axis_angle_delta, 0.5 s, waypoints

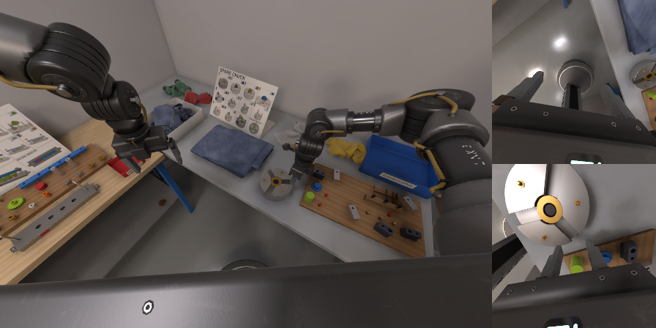R 493 -241 103, 0 0 -100, 79 -61 0, 44. L 430 240 321, 0 0 -100, 22 -98 0, 110. Base. Camera 124 -4 714, 60 -3 -80, -6 -100 0

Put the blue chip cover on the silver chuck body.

right position: -0.4 -10.0 -1.9; rotation: -0.52 0.82 -0.25 0.3
left position: 0.0 0.0 0.0; rotation: 0.44 0.00 -0.90 0.6
base: 0.0 0.0 0.0
